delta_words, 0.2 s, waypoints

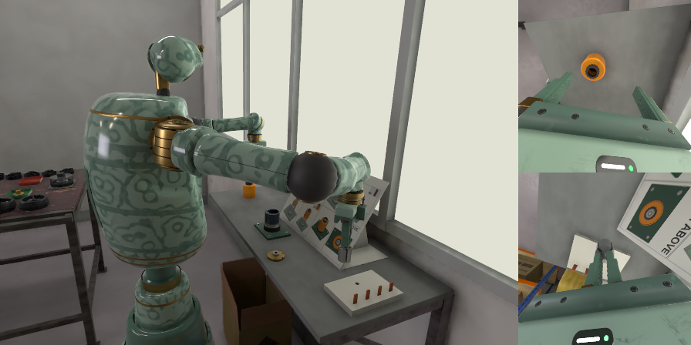R 246 421 775, 0 100 0, 50 0 87, 9. L -18 384 1467, 0 100 0, 100 0 8, 110. Base. Camera 1404, 0 28 96, 100 -1 0

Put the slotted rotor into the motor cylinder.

R left 33 up 12 away 52 ccw 4 close 9 L right 0 B500500500
